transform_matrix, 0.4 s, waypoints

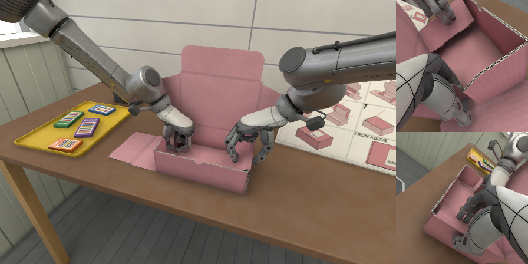R 575 -196 70, -1 2 -100, -8 100 2, 33, tips 15 30 133, 25 78 135, 7 81 135, -11 44 70. L 608 17 1, 0 5 -100, -17 98 5, 0, tips 17 -32 119, 21 -47 119, 7 -48 68, -11 -48 60. Base. Camera 122 -235 411, 79 31 -52, 38 -92 3
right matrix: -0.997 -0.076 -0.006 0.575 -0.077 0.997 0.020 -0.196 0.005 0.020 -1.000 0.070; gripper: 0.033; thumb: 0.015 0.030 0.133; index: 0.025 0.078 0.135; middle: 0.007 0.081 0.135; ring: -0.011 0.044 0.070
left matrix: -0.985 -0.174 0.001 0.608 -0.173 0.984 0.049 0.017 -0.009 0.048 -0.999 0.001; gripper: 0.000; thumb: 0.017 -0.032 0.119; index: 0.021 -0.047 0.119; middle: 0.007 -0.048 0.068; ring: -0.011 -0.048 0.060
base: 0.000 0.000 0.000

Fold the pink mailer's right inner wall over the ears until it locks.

right matrix: -0.997 -0.076 0.007 0.576 -0.077 0.992 -0.100 -0.202 0.001 -0.100 -0.995 0.057; gripper: 0.013; thumb: 0.015 0.041 0.130; index: 0.025 0.068 0.133; middle: 0.007 0.070 0.133; ring: -0.011 0.044 0.066
left matrix: -0.984 -0.179 -0.002 0.602 -0.179 0.983 0.031 0.019 -0.003 0.031 -1.000 -0.016; thumb: 0.017 -0.040 0.120; index: 0.022 -0.044 0.118; ring: -0.011 -0.047 0.060
